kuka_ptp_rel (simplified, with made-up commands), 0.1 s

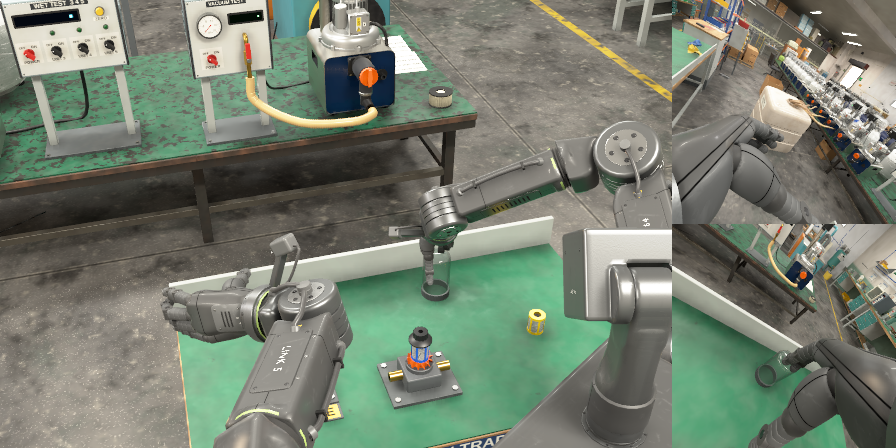R joints 134 39 -143 104 81 -69 105, 556 -287 174, -1 1 -100, 68 -73 -2, 81, tips 13 -8 104, 20 88 105, 5 88 106, -8 34 53, -18 33 49. L joints -9 132 40 130 65 -66 172, 505 210 446, 84 -42 -34, -42 -90 8, 81, tips 13 10 103, 18 -89 104, 3 -89 105, -11 -90 102, -24 -88 86. Torso joints 670. Base. Camera -161 595 1058, 61 -55 -57, -69 -72 -3

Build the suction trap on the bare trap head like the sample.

R: PTP_REL {A1 -3.83, A2 3.09, A3 3.59, A4 -4.00, A5 -1.46, A6 1.98, A7 -8.03}
L: PTP_REL {A1 0.01, A2 0.02, A3 0.02, A4 -0.08, A5 0.07, A6 0.03, A7 -0.08}
